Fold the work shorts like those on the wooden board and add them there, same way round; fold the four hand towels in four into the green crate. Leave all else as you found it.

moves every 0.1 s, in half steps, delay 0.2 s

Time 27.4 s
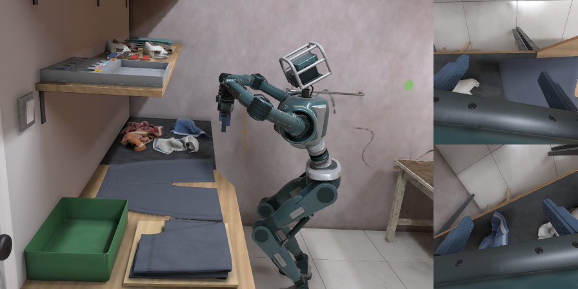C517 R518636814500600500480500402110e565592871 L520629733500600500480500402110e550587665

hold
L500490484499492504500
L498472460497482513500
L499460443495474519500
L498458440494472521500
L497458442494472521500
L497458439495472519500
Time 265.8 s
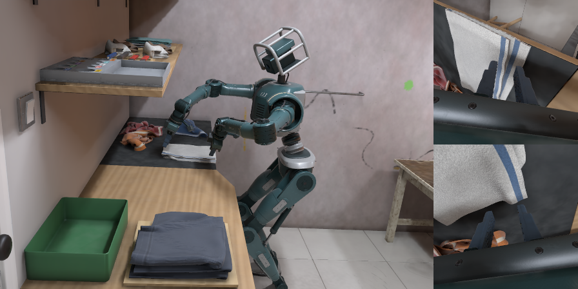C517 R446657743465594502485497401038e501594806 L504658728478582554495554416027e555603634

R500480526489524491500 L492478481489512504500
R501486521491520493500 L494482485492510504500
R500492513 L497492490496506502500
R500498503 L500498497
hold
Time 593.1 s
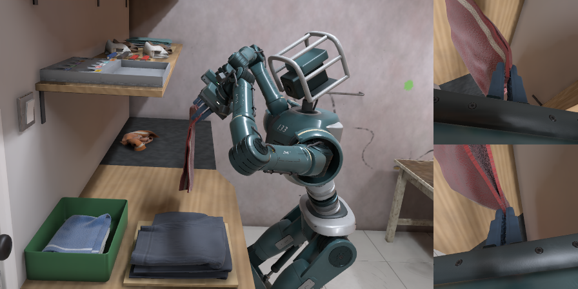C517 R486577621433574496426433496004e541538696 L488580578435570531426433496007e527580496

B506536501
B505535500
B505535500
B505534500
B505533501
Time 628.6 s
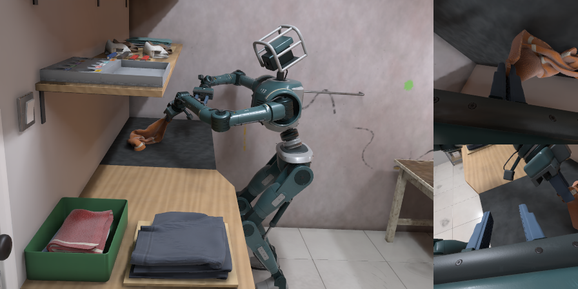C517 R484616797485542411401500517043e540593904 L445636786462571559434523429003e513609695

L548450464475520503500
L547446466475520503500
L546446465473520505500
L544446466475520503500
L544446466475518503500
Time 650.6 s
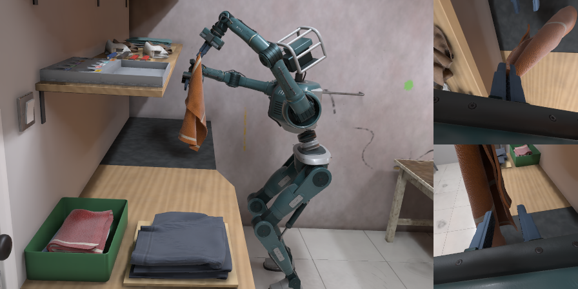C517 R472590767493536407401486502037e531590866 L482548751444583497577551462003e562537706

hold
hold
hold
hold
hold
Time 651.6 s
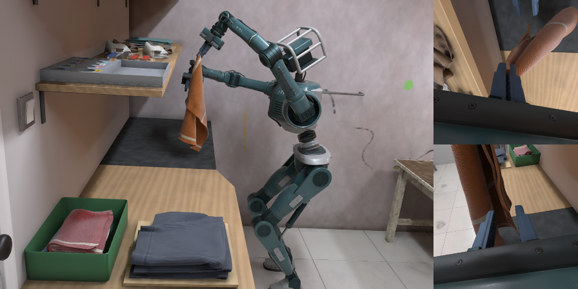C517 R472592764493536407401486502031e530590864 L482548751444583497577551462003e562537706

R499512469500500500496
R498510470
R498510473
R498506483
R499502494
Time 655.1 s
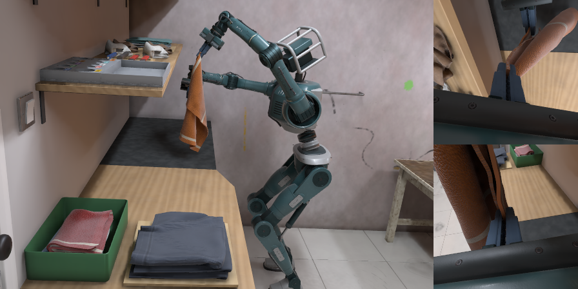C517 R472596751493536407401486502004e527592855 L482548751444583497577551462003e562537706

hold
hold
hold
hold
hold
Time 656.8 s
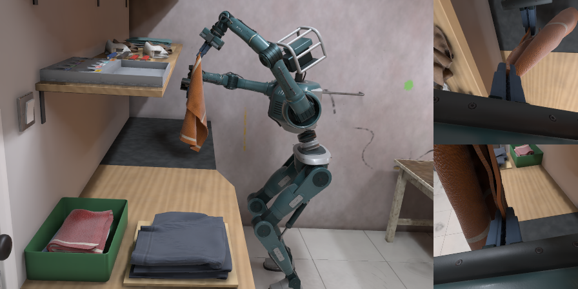C517 R472596751493536407401486502004e527592855 L482548751444583497577551462003e562537706

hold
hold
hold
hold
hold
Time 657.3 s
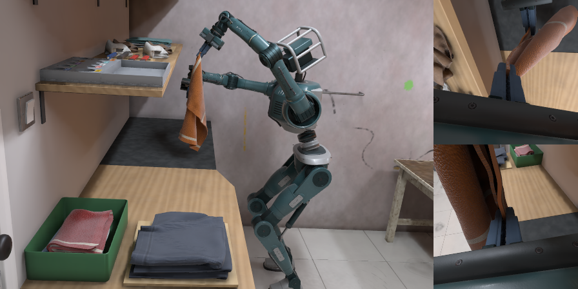C517 R472596751493536407401486502004e527592855 L482548751444583497577551462003e562537706

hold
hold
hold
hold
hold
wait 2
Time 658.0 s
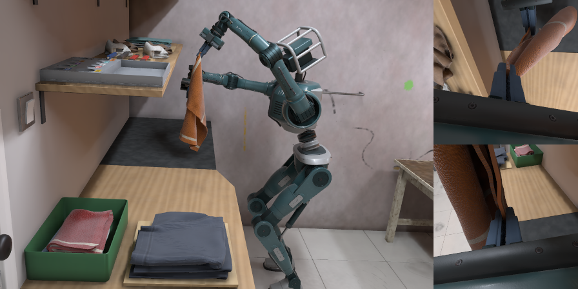C517 R472596751493536407401486502004e527592855 L482548751444583497577551462003e562537706

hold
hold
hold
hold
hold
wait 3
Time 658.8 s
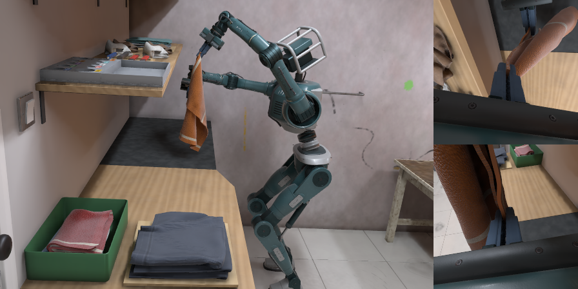C517 R472596751493536407401486502004e527592855 L482548751444583497577551462003e562537706

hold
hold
R503498510503500500500 L504500498491512498500
R508496519507502501500 L508500496484526498500
R508494522509502502500e508470519 L510500497481530498500
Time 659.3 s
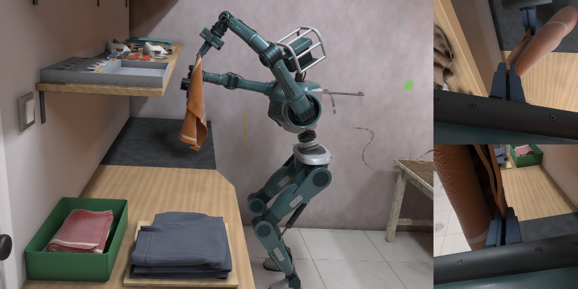C517 R472596752493537407401486502004e527592855 L482548751444583497577550460003e562537706

R510494520510502503500e508470516 L510502497480532497500
R510494520512502501500 L508502496479532494500
R508496522510502500500 L508502496481532495500
R508496522509502502500 L510500497480532497500e505496494
R510496520509502502500 L511500496480532497500e505496497
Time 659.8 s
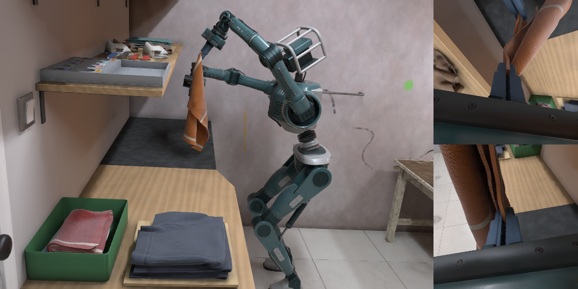C517 R475595757491545411401484503004e529586860 L485548750446584498562538432003e562537704

R510494520510502500500 L510500497481532495500e501500496
R510496520510500500500 L508500496481532495500e498502496
R508494522509500502500 L507500495480532497500e499502494
R508494522510502503500 L508500496480532497500e501502496
R510494520512502501500 L511500496481532495500
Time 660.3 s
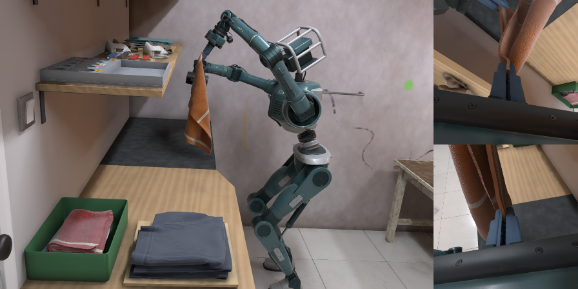C517 R477594763489552415401483503004e532581864 L487548749449586499539522410003e562537703

R510496520510502500500 L511502496481532495500
R507494521509502502500 L508502496480532497500
R508494522510500503500 L508500496480530497500
R516490525513502503500 L514502495482530496500
R522488527514502501500 L518504496484532495500
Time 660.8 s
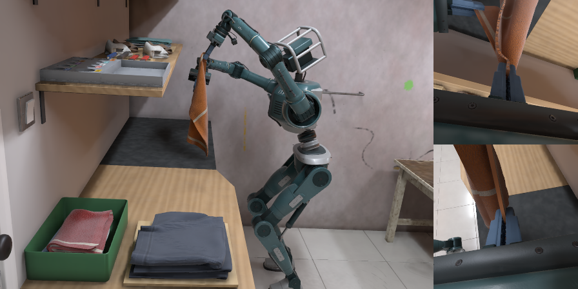C517 R480592769486559421402481503004e534576868 L490549748451587498510503401003e562538702

R525484527516502502500 L521504496484534495500
R525484527516502502500 L520504498485532496500e508500486
R525484527516504502500 L520504498485532496500e509500489
R525484527517504501500 L520504498484532495500e504502488
R523482528518502504500 L520504498484532495500e501502488
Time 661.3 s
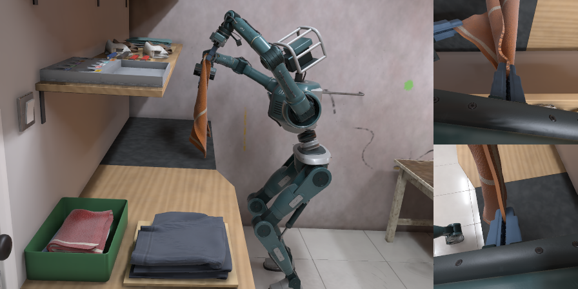C517 R486588776484570430402479502004e539570871 L495550747454589499480488403003e563538698

R523484528518502504500 L520506498485532493500e503502490
R523484528516502502500 L521506496485532493500
R525484527516502502500 L521504496485532496500
R525484527516502502500 L519504495485534496500
R523482528516502502500 L520504498484534495500
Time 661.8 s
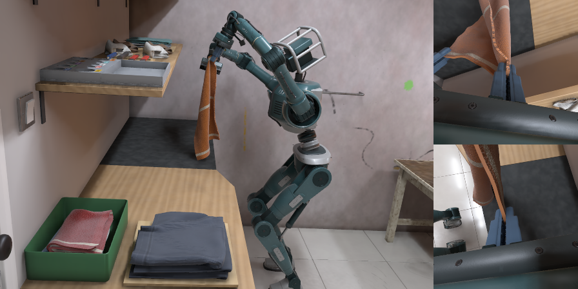C517 R492584784480579442403476501004e544563874 L500551746458591499451476416003e563539695

R523482528517504501500 L520504498484532495500
R526482528517504501500 L521506496484532495500
R531476525520504503500 L525508497487530495500
R536468523522504504500 L531510499489530494500
R540464521523502503500 L534512502489530494500e511502483
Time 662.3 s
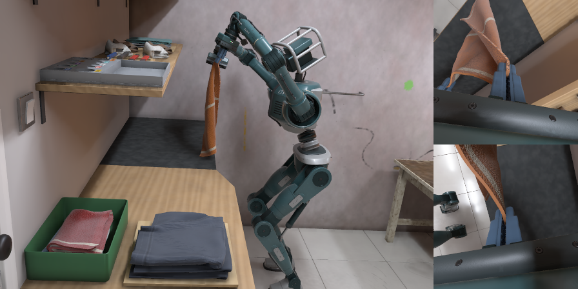C517 R499579791477587456403475501004e549557875 L506553745461592498427468440003e563540693

R538464522523504503500 L534512502489530494500
R538464522523504503500 L534512502489530494500
R538464522525504504500e530462485 L534512502489530494500e514500485
R540464521525504504500e531462483 L536512500489530494500e523492487
R541462522523504503500e528466481 L536510500488530496500e518496486
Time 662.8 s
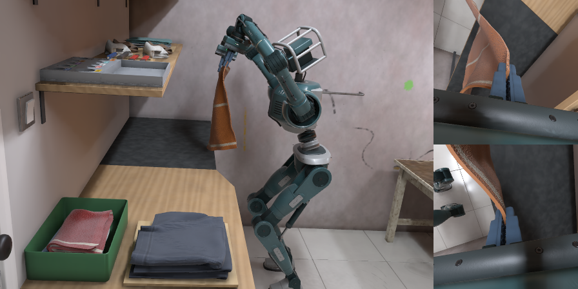C517 R510569797473593477404471498004e555548873 L515556745465594499412467466003e565541688

R538462522523504503500 L533512500489530494500e508502486
R535466520522504504500 L530512501489528494500
R523480513513502503500 L520508500494518498500
L507502501498508499500
R500500500501500498500
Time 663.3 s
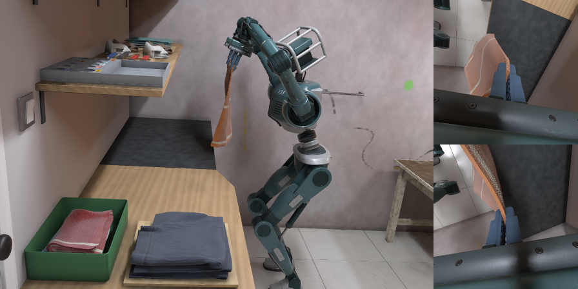C517 R521559803469595498405469495004e563539868 L524559745469595498405469494003e569541685

R498500499
hold
hold
hold
hold
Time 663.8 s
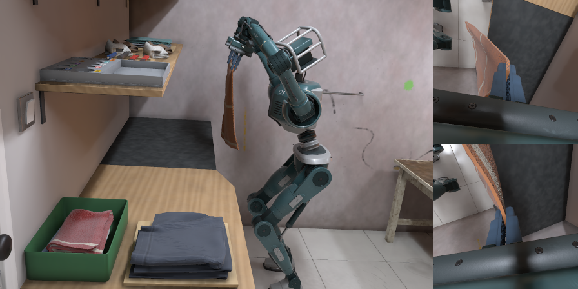C517 R521559803469595499405469495004e563538867 L524559745469595498405469495003e569541684

hold
hold
hold
hold
hold
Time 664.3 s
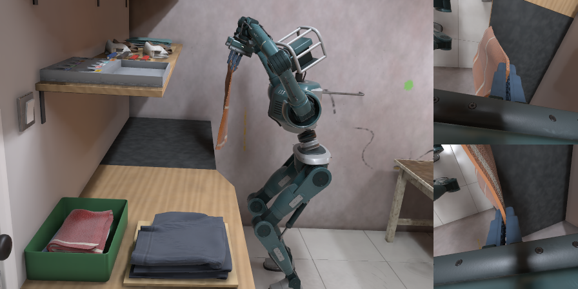C517 R521559803469595499405469495004e563538867 L524559745469595498405469495003e569541684

hold
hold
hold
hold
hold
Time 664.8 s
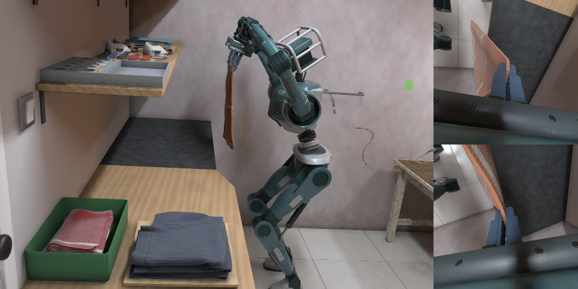C517 R521559803469595499405469495004e563538867 L524559745469595498405469495003e569541684

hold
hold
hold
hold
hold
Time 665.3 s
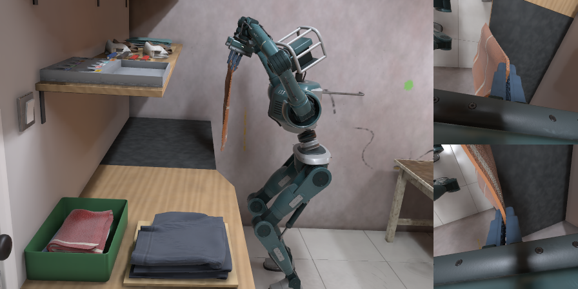C517 R521559803469595499405469495004e563538867 L524559745469595498405469495003e569541684

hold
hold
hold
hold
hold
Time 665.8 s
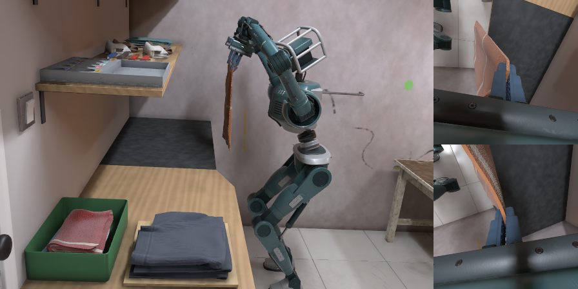C517 R521559803469595499405469495004e563538867 L524559745469595498405469495003e569541684

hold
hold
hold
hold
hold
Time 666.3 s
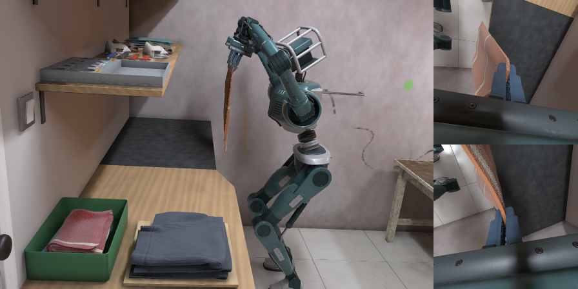C517 R521559803469595499405469495004e563538867 L524559745469595498405469495003e569541684

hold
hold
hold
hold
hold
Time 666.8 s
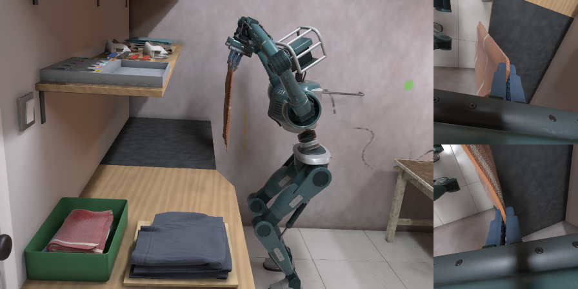C517 R521559803469595499405469495004e563538867 L524559745469595498405469495003e569541684

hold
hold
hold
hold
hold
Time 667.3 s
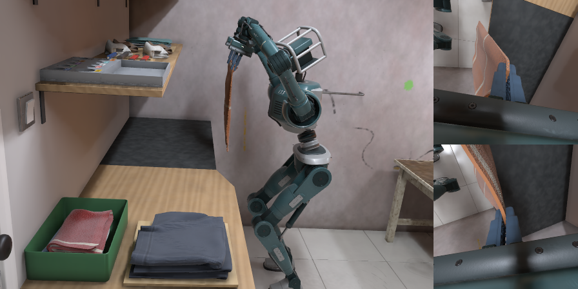C517 R521559803469595499405469495004e563538867 L524559745469595498405469495003e569541684

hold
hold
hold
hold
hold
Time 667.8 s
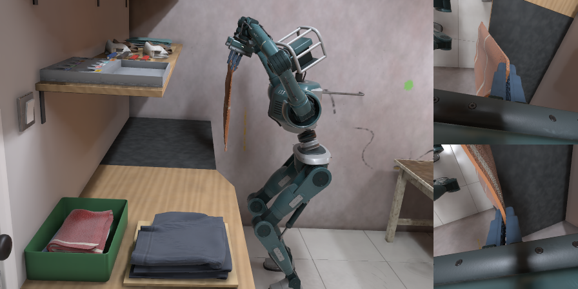C517 R521559803469595499405469495004e563538867 L524559745469595498405469495003e569541684

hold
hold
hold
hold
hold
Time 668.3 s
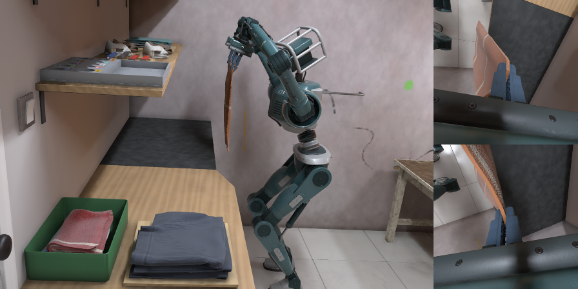C517 R521559803469595499405469495004e563538867 L524559745469595498405469495003e569541684

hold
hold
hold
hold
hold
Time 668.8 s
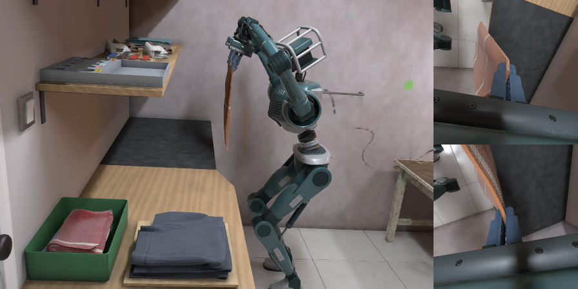C517 R521559803469595499405469495004e563538867 L524559745469595498405469495003e569541684

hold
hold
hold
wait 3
R507540501499500504500 L507540498499500504500
R513582503498500509500 L514582498499500507500
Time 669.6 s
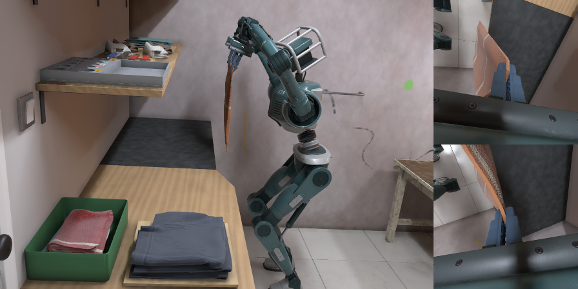C517 R521559803469595499405469495004e563538867 L524559745469595498405469495003e569541684

R515598504500500510500 L515598497501500508500e505530458
R509594502498500509500 L510594497501500508500e504526465
R478570498499498507500 L480570497499500507500
R445546495499498507500e480514497 L444546497499500507500
R428536495499500507500e476512489 L427536496499500507500
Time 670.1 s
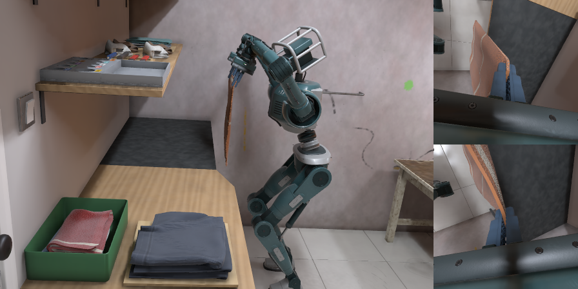C517 R523580803462592498408462495004e563544875 L526581744462593498408462495003e569547676

R425532495499500507500e471516488 L425532495499502507500
R418528494499500507500e468516485 L418528494499500507500
R410524495499500507500e466516478 L409524493498500509500
R405522494499500507500e464518477 L404522493498500509500
R408522494499500507500e466520476 L407522493500500510500
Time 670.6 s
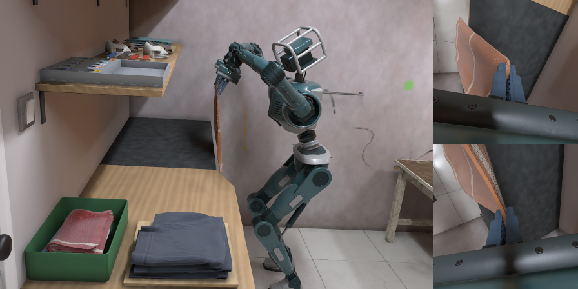C517 R502590802456590498410456495004e556548873 L505590743457590498410457495003e562553677

R418526494499500507500e469520478 L418526494
R430532496499500507500e472520481 L431532494499500507500
R435534495e474520482 L437534496499500507500
R437534496499500504500e474522482 L437534496499500507500
R437534496498500506500e475522480 L437534496
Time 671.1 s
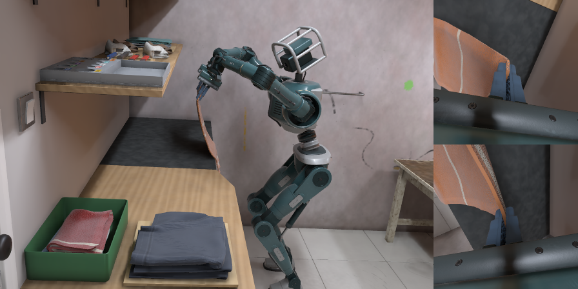C517 R480597801452588498413452496004e546553867 L483597741452588497413452495003e553558682

R437536496499500507500 L437534496501500506500
R440540496499500507500 L438540498499502507500
R440546496 L438548495
R440550496499498504500 L440550496501500506500
R440550496501500506500 L440550496499500507500e477526523
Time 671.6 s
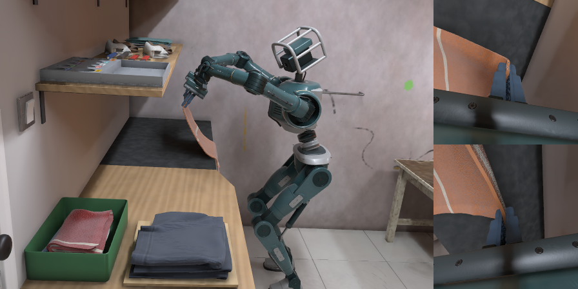C517 R462608800448585497415448496004e539560861 L466608741448586497415448496003e546565687

R442550496499500507500 L444550497499500507500
R445552495 L447552496499500507500
R446554498499500504500 L447552496
R447550496499500507500 L445550495499500504500
R444532497500500510500 L444532497498500509500
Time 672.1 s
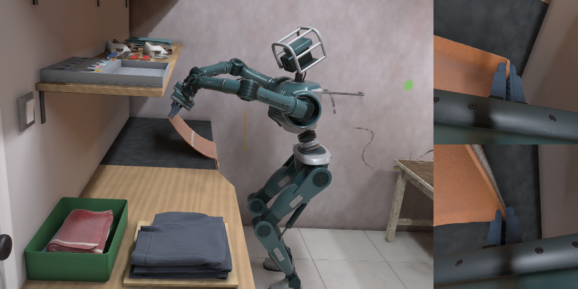C517 R446622799445583497417445496004e532570853 L450622740444583497417444495003e539573693

R447512496500500510500 L447514496500500510500
R468502498 L467502497499500507500
R490500500
hold
hold
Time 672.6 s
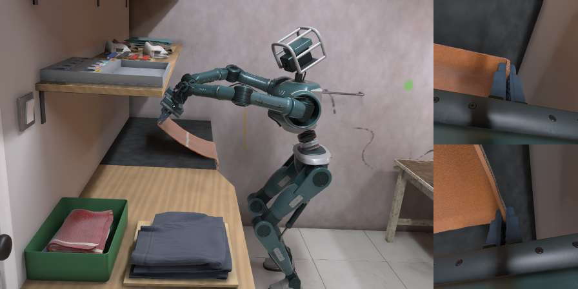C517 R435628799440580497420440496004e527578846 L438628739440580497420440496003e534581701

hold
hold
hold
hold
hold
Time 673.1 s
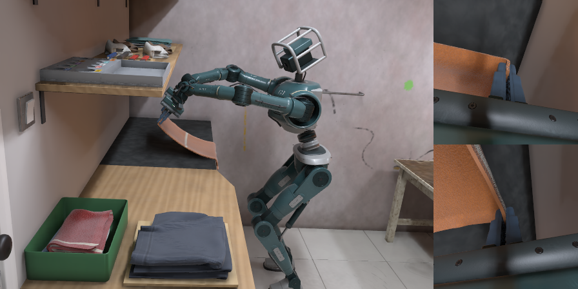C517 R435628799440580497420440496004e527578846 L438628739440580497420440496003e534581701

hold
hold
hold
hold
hold
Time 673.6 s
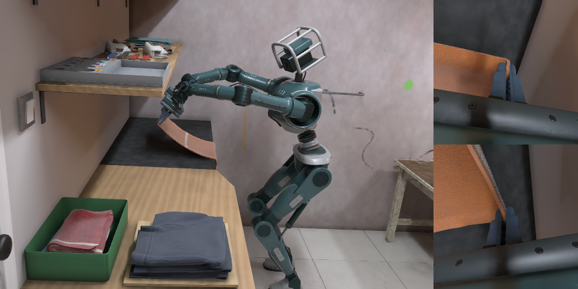C517 R435628799440580497420440496004e527578846 L438628739440580497420440496003e534581701

hold
hold
hold
hold
hold
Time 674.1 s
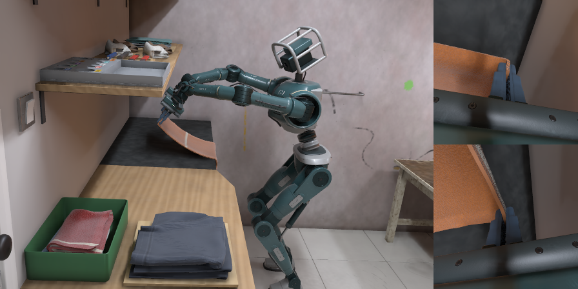C517 R435628799440580497420440496004e527578846 L438628739440580497420440496003e534581701

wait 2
R529496502 L529496502e510482477
R560494504500500497500 L559494506501500498500e522468456
R573490507 L573492507
R572492505500500497500 L572494505
R569496506e523468538 L569496506500500497500
R569494506500500497500e524468534 L571494507501500496500
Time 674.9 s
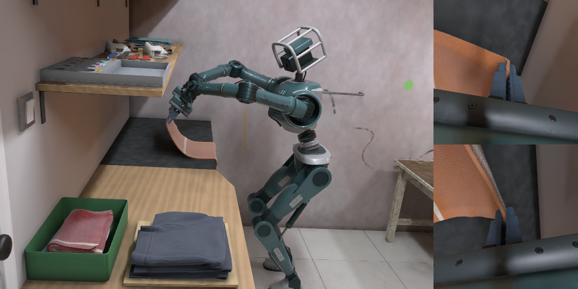C517 R447627800441580497420440496004e530573853 L450627740440580497420440496003e538576693

R572492505501500496500 L572494505
R572498505 L572498505500500497500
R569520506500500500500 L568520507500500500500e518490476
R568542507499500504500 L567540509499500504500e513500480
R566552506498500506500 L567552509501500506500e509508482
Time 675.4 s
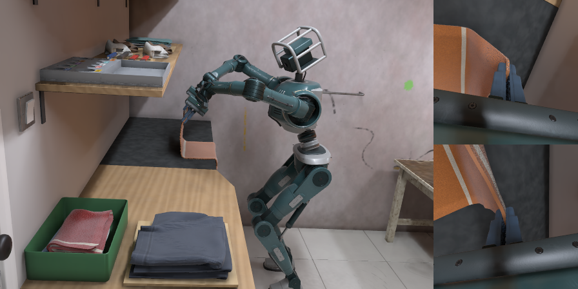C517 R466626801442581497419442496004e537565863 L469626741442581497419442496003e545571683

R563552507499500507500 L565552508501500506500
R556548506501500506500 L555548508499500507500
R546544506501500506500 L546546506499500507500
R542542505499500507500 L542544505499500507500
R543542503499500507500 L542542505499500507500
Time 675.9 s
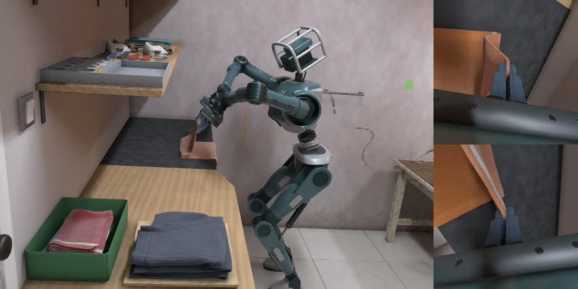C517 R483639803437577497423437496004e539567870 L486639743437577497423437496003e547573679

R543542503498500506500e493518502 L542540505499500507500
R542540505499500507500 L542542505499500507500
R545540505499500507500 L543540506499500507500
R545538505499500507500 L545538505499500507500e488520509
R545536505501500506500 L545536505499500507500
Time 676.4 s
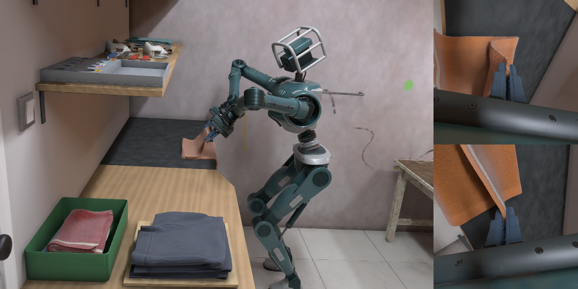C517 R494651804431573496427431496004e537573871 L498651745432573497427432496003e545580678

R540532504501500506500 L540532504498500506500
R524520501 L526520503
R510508500
hold
L497500500502500501500
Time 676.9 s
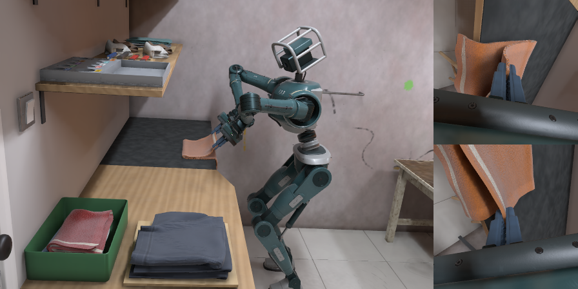C517 R503658805428569496431428496004e534581870 L507659745428570496430428496003e542586681

hold
hold
R510508500499500502500 L513508500499500502500
R520514500 L523516500499500504500
R524518501500500503500e491514485 L527518501
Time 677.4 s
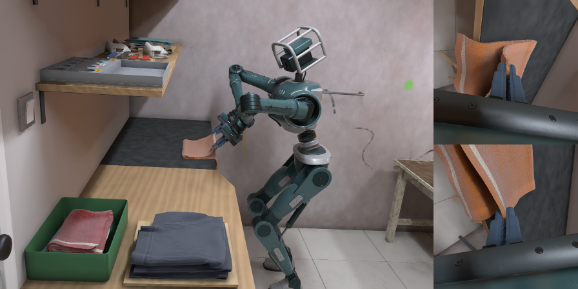C517 R504659805428569496431428496004e534581870 L507659745428569496431428496003e542586681

R526518500499500504500 L527518501500500503500
R526518500 L527518501
R524518501500500503500 L524516501499500504500
R514512501 L516510500
hold
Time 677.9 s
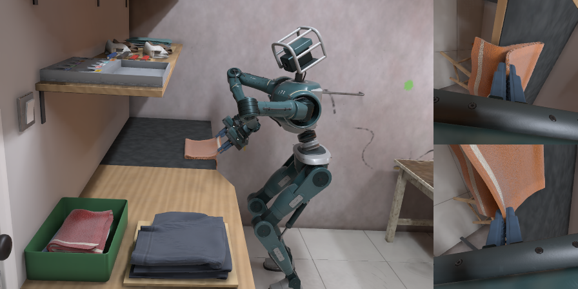C517 R510664804426567496433426497004e532585867 L514664746426567496433426496003e540591682

hold
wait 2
R506502499 L503504500
R510504500 L506506499
R513506500 L508506499
R513506500 L508504499
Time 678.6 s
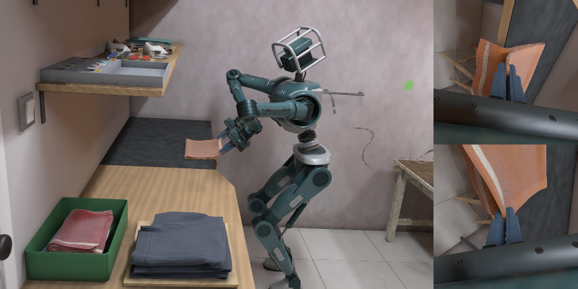C517 R512665805426567496433426496004e531588866 L516665745426567496433425496003e540593683

R508502499 Le497494508
R503500500 L502502501
hold
hold
R500500500500500500506 L500500500500500500510
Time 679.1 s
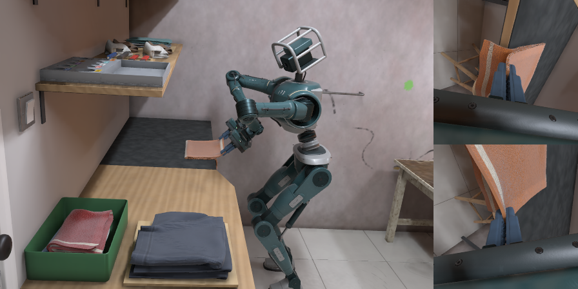C517 R515666805426567496433426496004e531589865 L517666745426567496433425496003e539593684

L500500500500500500507
hold
R500500500500500500497 L498500499500500500497
hold
R500500500500500500504 L500500500500500500505
